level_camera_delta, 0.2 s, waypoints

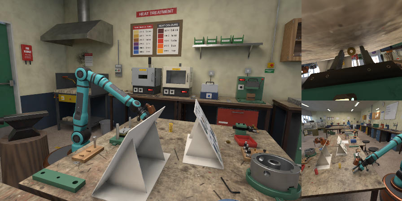R 39 429 1382, 75 59 -30, 37 0 93, 49. Base. Camera 445, 0 17 99, 100 -2 0

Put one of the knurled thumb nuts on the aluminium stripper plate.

R500500500500500500460 B500500500
